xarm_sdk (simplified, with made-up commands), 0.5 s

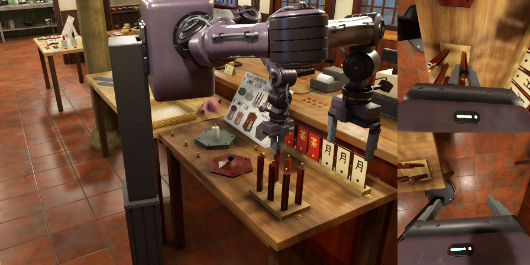R 412 -352 398, 0 0 -100, 25 -97 0, 110. L 413 73 175, 0 0 -100, 96 27 0, 19. Base. Camera -123 -1087 826, 18 89 -41, 98 -22 -4
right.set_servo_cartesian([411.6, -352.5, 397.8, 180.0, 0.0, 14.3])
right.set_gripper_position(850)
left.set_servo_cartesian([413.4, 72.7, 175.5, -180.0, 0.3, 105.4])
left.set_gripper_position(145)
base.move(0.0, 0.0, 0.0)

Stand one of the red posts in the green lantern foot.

right.set_servo_cartesian([411.5, -351.9, 398.0, 180.0, 0.0, 14.3])
left.set_servo_cartesian([401.2, 157.0, 182.9, -179.9, 0.0, 101.5])
left.set_gripper_position(66)
